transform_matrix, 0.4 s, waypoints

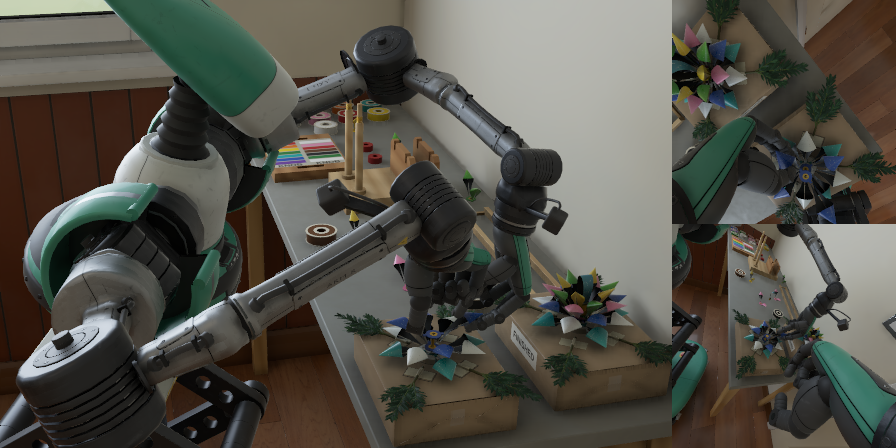R 415 -229 254, -8 8 -99, 25 97 6, 13, tips 17 27 106, 17 66 108, 6 44 74, -10 40 66, -22 39 59. L 470 18 119, -73 -24 -64, -61 -21 77, 8, tips 15 -35 124, 24 -58 126, 6 -58 126, -10 -40 64, -22 -39 57. Base. Camera 421 -1122 774, -10 90 -42, 99 11 0
right matrix: -0.966 0.249 -0.077 0.415 0.243 0.967 0.082 -0.229 0.094 0.060 -0.994 0.254; gripper: 0.013; thumb: 0.017 0.027 0.106; index: 0.017 0.066 0.108; middle: 0.006 0.044 0.074; ring: -0.010 0.040 0.066; little: -0.022 0.039 0.059
left matrix: 0.321 -0.609 -0.725 0.470 -0.947 -0.210 -0.244 0.018 -0.004 0.765 -0.644 0.119; gripper: 0.008; thumb: 0.015 -0.035 0.124; index: 0.024 -0.058 0.126; middle: 0.006 -0.058 0.126; ring: -0.010 -0.040 0.064; little: -0.022 -0.039 0.057
base: 0.000 0.000 0.000

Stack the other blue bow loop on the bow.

right matrix: -0.966 0.249 -0.077 0.415 0.242 0.967 0.082 -0.229 0.094 0.060 -0.994 0.254; thumb: 0.017 0.028 0.107; little: -0.021 0.039 0.059
left matrix: 0.321 -0.609 -0.725 0.470 -0.947 -0.209 -0.243 0.018 -0.004 0.765 -0.644 0.115; gripper: 0.000; thumb: 0.016 -0.039 0.123; index: 0.024 -0.057 0.125; middle: 0.006 -0.057 0.125; little: -0.021 -0.039 0.057
